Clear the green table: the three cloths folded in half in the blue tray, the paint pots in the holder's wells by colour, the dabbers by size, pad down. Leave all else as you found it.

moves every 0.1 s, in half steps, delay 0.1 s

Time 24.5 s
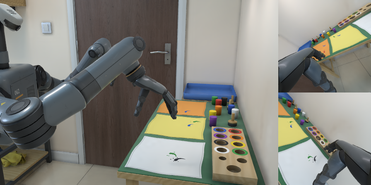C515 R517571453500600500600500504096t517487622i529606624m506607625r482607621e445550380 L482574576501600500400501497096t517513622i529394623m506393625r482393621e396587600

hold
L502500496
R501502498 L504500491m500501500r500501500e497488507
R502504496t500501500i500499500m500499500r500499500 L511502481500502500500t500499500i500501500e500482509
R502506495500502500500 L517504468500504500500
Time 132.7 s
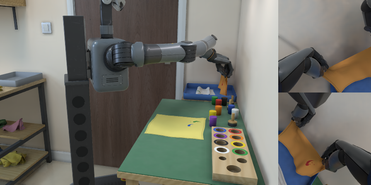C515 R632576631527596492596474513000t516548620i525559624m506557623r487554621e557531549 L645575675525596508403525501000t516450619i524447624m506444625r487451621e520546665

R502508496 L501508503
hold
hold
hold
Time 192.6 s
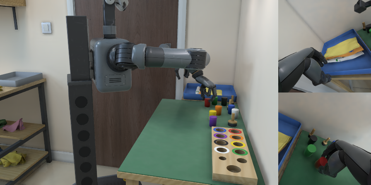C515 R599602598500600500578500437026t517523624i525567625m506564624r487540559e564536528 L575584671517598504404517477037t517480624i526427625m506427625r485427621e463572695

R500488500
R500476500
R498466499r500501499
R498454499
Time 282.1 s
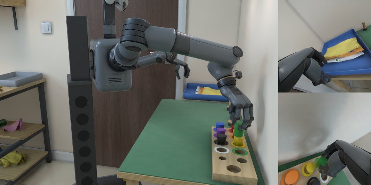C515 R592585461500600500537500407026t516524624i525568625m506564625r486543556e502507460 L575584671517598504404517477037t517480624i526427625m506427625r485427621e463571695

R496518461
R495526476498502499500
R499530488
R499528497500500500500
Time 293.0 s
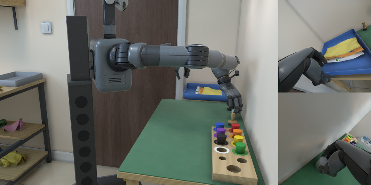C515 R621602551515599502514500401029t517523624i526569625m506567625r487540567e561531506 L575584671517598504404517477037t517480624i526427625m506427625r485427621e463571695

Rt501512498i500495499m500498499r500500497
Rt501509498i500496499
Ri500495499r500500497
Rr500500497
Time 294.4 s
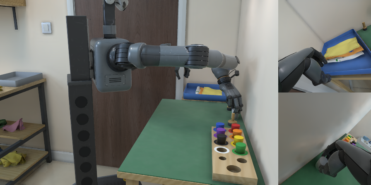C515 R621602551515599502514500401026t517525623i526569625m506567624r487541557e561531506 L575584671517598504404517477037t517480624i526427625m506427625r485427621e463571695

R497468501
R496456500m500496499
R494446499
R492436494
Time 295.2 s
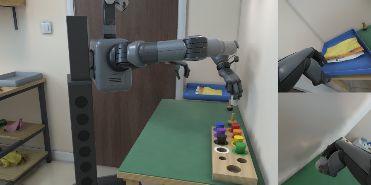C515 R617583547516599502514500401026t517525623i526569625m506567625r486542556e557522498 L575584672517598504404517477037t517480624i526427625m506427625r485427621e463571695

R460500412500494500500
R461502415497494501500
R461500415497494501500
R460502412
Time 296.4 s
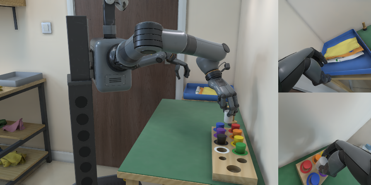C515 R591583490515599503527499404026t517525623i526569625m506567625r486542556e510509461 L575584671517598504404517477037t517480624i526427625m506427625r485427621e463571695

R464500418500496500500e417488494
R466500424500496500500
R469500432500496500500
R471502437497496501500
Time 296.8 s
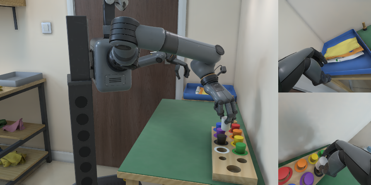C515 R583584473516599504530499405026t517525623i526569625m506567625r486542556e491506460 L575584671517598504404517477037t517480624i526427625m506427625r485427621e463571695

R474502445498496499500
R479510453
R485522465500498500500
R493530482
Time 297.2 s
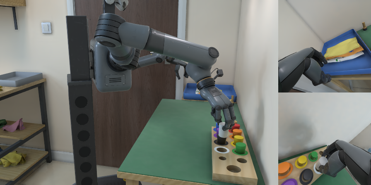C515 R577585460516599504533498406026t517525623i526569625m506567625r486542556e481504461 L575584671517598504404517477037t517480624i526427625m506427625r485427621e463571695

R497534492
R499528497
R498522499e509508495
R498514499
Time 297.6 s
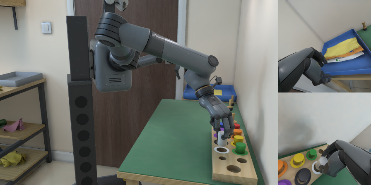C515 R576591458515599504534498406026t517525623i526569625m506567625r486542556e483503461 L575584671517598504404517477037t517480624i526427625m506427625r485427621e463571695

R500508500
R500504500
hold
hold
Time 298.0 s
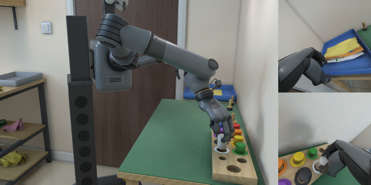C515 R576594458516599504534498406026t517525623i526569625m506567625r486542556e484504461 L575584671517598504404517477037t517480624i526427625m506427625r485427621e463571695

R498502499
R499504497
R500504500
R500504500
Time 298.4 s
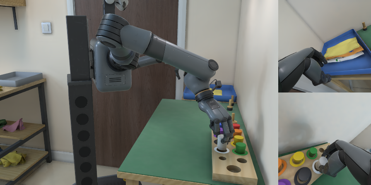C515 R576594457516599504534498406026t517525623i526569625m506567625r486542556e484504461 L575584671517598504404517477037t517480624i526427625m506427625r485427621e463571695

R500504500
hold
R500502500
R500504500
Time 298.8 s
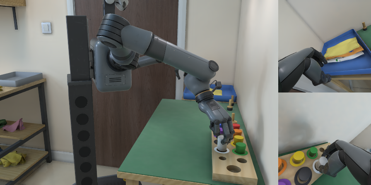C515 R576595457516599504534498406026t517525623i526569625m506567625r486542556e484504460 L575584671517598504404517477037t517480624i526427625m506427625r485427621e463571695

R500506500
R500506500
R500508500
R500508500
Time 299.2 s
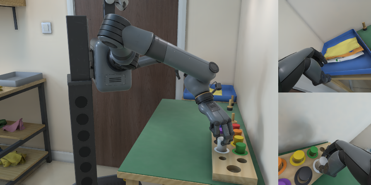C515 R576597457515599504534498406026t517525623i526569625m506567625r486542556e485504460 L575584671517598504404517477037t517480624i526427625m506427625r485427621e463571695

R500510500
R500510500t500510498i500493498m500495498
R499508502
R499506502
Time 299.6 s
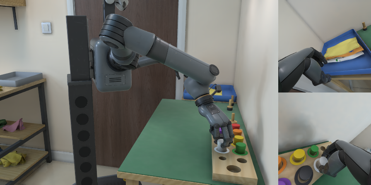C515 R576599457516599504534498406026t517525623i525569625m506567625r486542556e486505460 L575584671517598504404517477037t517480624i526427625m506427625r485427621e463571695

R498504499
R499504497
hold
hold
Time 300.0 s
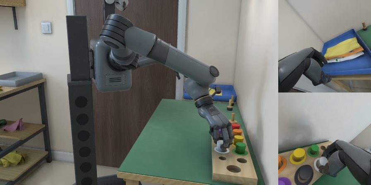C515 R576600457516599504534498406026t516525624i525568625m506567624r486542556e487505460 L575584671517598504404517477037t517480624i526427625m506427625r485427621e463571695

hold
Rt501505499i500497499m500498499
Rt500501500i500499500m500499500
Rt500499500i500501500m500501500
Rt500499500i500502500m500502500
Rt500498500i500502500m500503500
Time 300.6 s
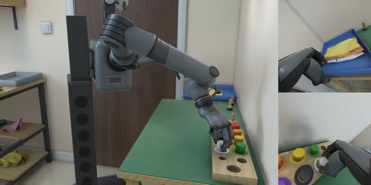C515 R576600457515599504534498406028t516523624i526569625m506567624r486542556e487505460 L575584671517598504404517477037t517480624i526427625m506427625r485427621e463571695

Rt500497500i500503500m500503500
Rt500492500i501508500m500508500r500499504
Rt501494500i501507500m500508500r500498506
Rr500498507
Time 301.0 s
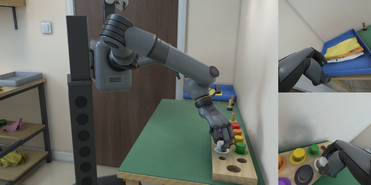C515 R576600457516599504534498406037t516520624i526573625m506572624r487542557e487505460 L575584671517598504404517477037t517480624i526427625m506427625r485427621e463571695

Ri500501500r500499506
Rr500500504
Rr500500503
hold
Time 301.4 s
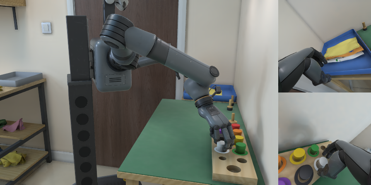C515 R576600457516599504534498406045t517516624i526578625m506578624r487540565e487505460 L575584671517598504404517477037t517480624i526427625m506427625r485427621e463571695

hold
R499494502
R499486502
R500472500
R500462500
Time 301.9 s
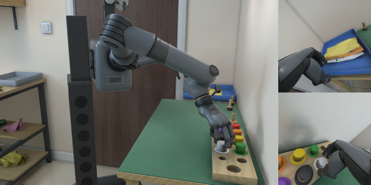C515 R576598457515599504534498406046t517516624i526578625m506578624r487540567e486504460 L575584671517598504404517477037t517480624i526427625m506427625r485427621e463571695

R502450505
R506444516t500501500e477502503
R518462543m500499500e506508496
R529486572501502498500m500500501e542512490
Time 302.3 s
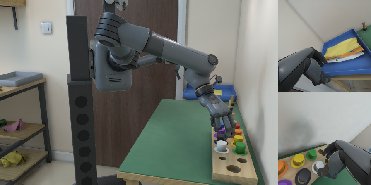C515 R577588459516599504534498406046t517516624i526578625m506578624r487540567e482504461 L575584671517598504404517477037t517480624i526427625m506427625r485427621e463571695

R537498589t500505500i500498500m500498500r500500499
R538502591501502498500t500501500i500499500m500499500r500500501
R536502595502502496500i500499500r500500501
R536502595502502496500t500500499
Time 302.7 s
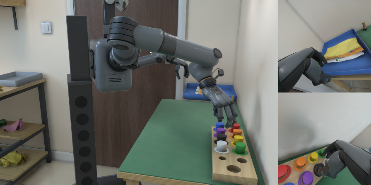C515 R584586476517598504532498405041t517519624i526577625m506577625r487540566e494506459 L575584671517598504404517477037t517480624i526427625m506427625r485427621e463571695

R537502593t501500500i500499500m500499500
R537502593501502498500t501500500i500499500r500500499
R537502593502502496500t500504500i500498500m500498500
R537502593t500501500m500498500
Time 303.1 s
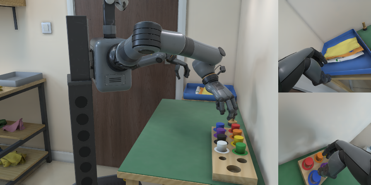C515 R592587497519598504531498405041t517518624i526576625m506576625r487540567e514510462 L575584671517598504404517477037t517480624i526427625m506427625r485427621e463571695

R536502595503502499500t500503500i500498500
R536502595503502497500t499500500m500499500e586518552
R537502593502502496500
R537502593
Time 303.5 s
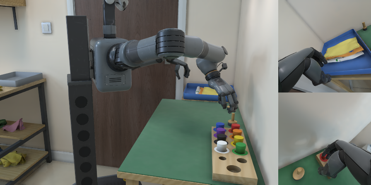C515 R600587517521598505529499404037t517521623i526574625m506574625r487540566e533515470 L575584671517598504404517477037t517480624i526427625m506427625r485427621e463571695

R537502593501502498500i500499500m500499500
R537502593502502496500t501500500i500499500
R537502593t501504500i500498500m500498500
R535502592502500496500t500501500
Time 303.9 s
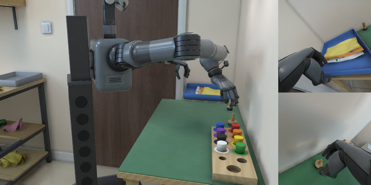C515 R608588538522597505528499404036t516520623i526573625m506573625r487540566e549520485 L575584671517598504404517477037t517480624i526427625m506427625r485427621e463571695

R535502592502502496500t500503500i500498500m500498500
R537502593502502496500t500499500i500499500m500499500
R536502595502502496500t500501500
R535500592
